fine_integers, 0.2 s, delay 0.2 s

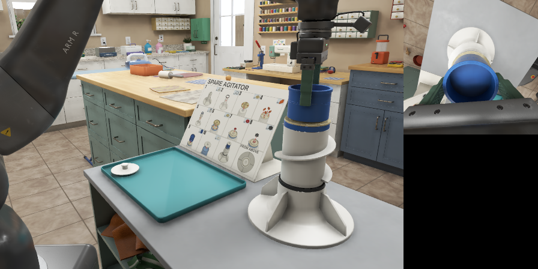R 368 -558 303, 0 0 -100, -89 46 0, 91. Base. Camera -296 -319 437, 95 0 -31, -1 -100 -2
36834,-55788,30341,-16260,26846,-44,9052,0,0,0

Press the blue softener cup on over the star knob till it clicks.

36746,-55732,29073,-16262,26849,-61,8067,2,-13,4
